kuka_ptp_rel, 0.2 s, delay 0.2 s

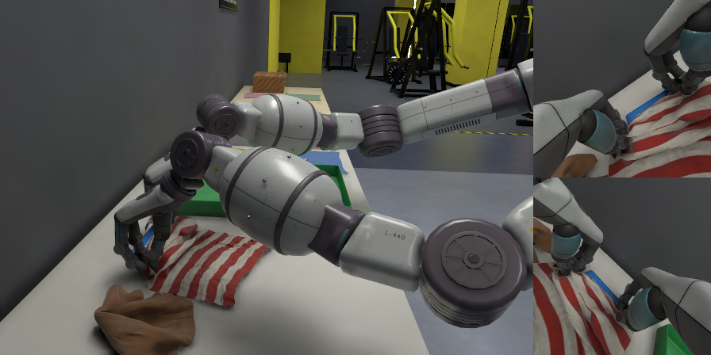R joints 89 19 -53 64 42 -66 18, 980 -79 51, 1 -3 -100, 96 28 0, 0, tips 23 57 152, 31 74 154, 6 56 152. L joints 84 16 -47 66 29 -71 32, 976 85 31, 1 -1 -100, -100 3 -1, 0, tips 21 -49 154, 31 -67 156, 6 -64 154. Torso joints 453. Base. Camera 701 849 465, 6 -95 -32, -100 -7 2

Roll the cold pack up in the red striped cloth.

R: SET_thumb({thumb_x -2.5, thumb_y -24.7, thumb_z 8.2})
R: SET_index({index_x -0.2, index_y 15.1, index_z 4.6})
R: SET_middle({middle_x -1.1, middle_y 14.4, middle_z 4.1})
L: SET_thumb({thumb_x -0.9, thumb_y 20.2, thumb_z 5.8})
L: SET_index({index_x 0.4, index_y -17.5, index_z 4.5})
L: SET_middle({middle_x -0.6, middle_y -12.7, middle_z 2.7})
